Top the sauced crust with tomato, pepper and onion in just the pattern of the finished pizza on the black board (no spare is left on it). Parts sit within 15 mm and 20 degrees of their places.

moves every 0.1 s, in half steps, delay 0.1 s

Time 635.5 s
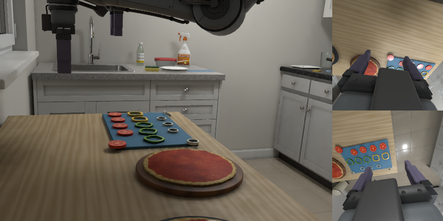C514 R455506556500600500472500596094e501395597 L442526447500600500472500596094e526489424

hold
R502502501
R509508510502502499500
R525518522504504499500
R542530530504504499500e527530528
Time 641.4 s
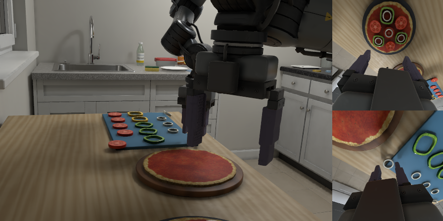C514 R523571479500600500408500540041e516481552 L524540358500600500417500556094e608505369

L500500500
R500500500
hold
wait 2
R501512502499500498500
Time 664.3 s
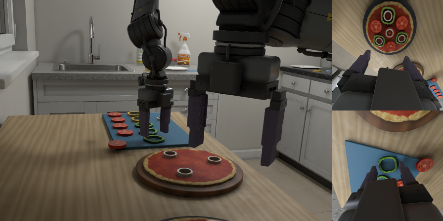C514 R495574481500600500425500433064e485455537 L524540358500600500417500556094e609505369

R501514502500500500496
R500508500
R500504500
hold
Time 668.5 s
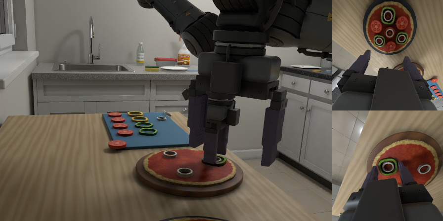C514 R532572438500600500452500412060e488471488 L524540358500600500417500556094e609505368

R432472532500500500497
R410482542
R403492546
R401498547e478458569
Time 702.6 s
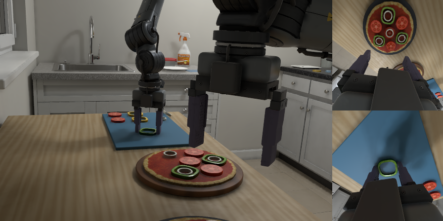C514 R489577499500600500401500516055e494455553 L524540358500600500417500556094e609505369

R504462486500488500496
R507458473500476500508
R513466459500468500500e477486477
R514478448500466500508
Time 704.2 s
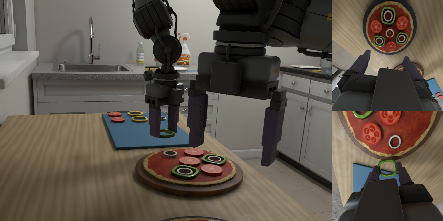C514 R502566458500600500430500428052e480457518 L524540358500600500417500556094e609505368

R516506446500468500500
R515508450500472500500e500504442
R509512466500484500500e503506460
R504512484e503506482
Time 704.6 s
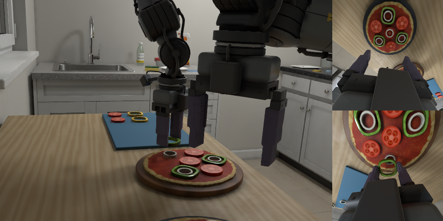C514 R505568446500600500450500413052e480459504 L524540358500600500417500556094e609505368

R503510497
hold
hold
R500500500
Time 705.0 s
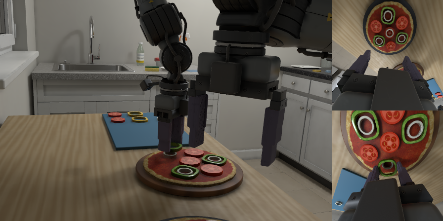C514 R506570444500600500452500412052e480460501 L524540358500600500417500556094e609505368

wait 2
R502512499
R502524499
R502524499
R498516501499500498510
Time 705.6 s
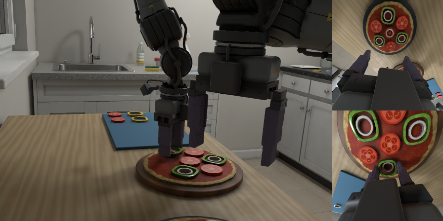C514 R506573444500600500452500412052e481462501 L524540358500600500417500556094e609505368

R498508501498500499508
R500502500
hold
hold
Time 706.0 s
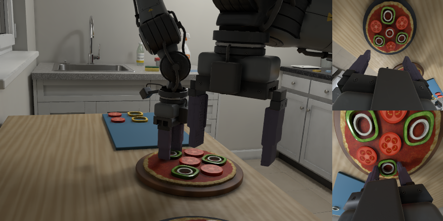C514 R506575444500600499452500412059e482463501 L524540358500600500417500556094e609505368

hold
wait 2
R499480502
R495460512
R477462542502508501500
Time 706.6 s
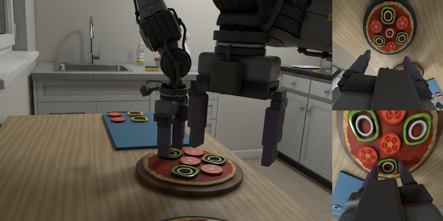C514 R506571444500600499452499412060e481462502 L524540358500600500417500556094e609505368

R459472576502518499496
R452484595500522500500e494466597
R449494598500526500500e503468599
R451500597500526500500e513472596
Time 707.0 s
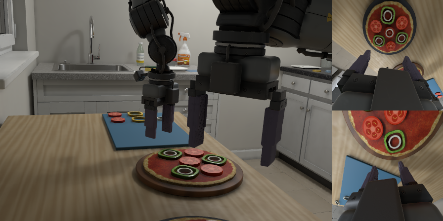C514 R497566462500600500440500420060e479455517 L524540358500600500417500556094e609506369

R449500598500526500500
R449500600500528500500
R449500600500526500500
R449500598500526500500
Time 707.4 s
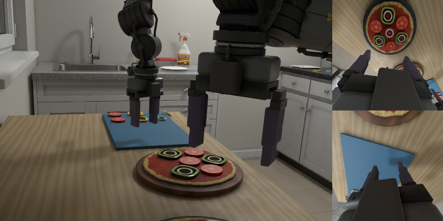C514 R486566484500600500425500434056e483449539 L524540358500600500417500556094e609505369

R447500598502528499500e530476562
R447500598502528499500e527476552
R449502598500526500500e531480549
R451502597500526500500e532486545
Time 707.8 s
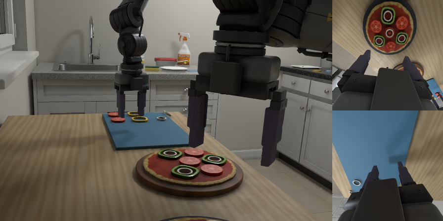C514 R474566506500600500413501451056e490444553 L524540358500600500417500556094e609505369

R450502595500526500500e524488533
R456508585500524500500
R462514571501520502500
R475520544
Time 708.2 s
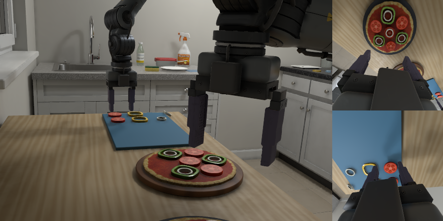C514 R464567526501600500405501469056e496441561 L524540358500600500417500556094e609505369

R490520522
R498514507500502500500
R499506502
hold
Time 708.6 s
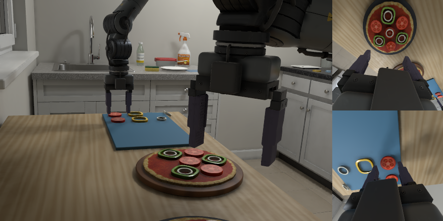C514 R462571531500600500404500472056e497443561 L524540358500600500417500556094e609505368

hold
hold
R499514498
R499528496
R499528498
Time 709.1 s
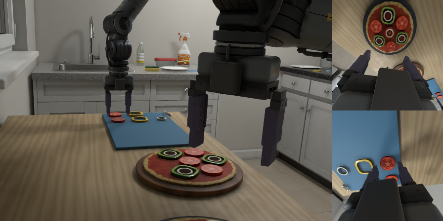C514 R461572530500600500404500472056e496444561 L524540358500600500417500556094e609505368

R500522500
R500514500
R499508498
hold
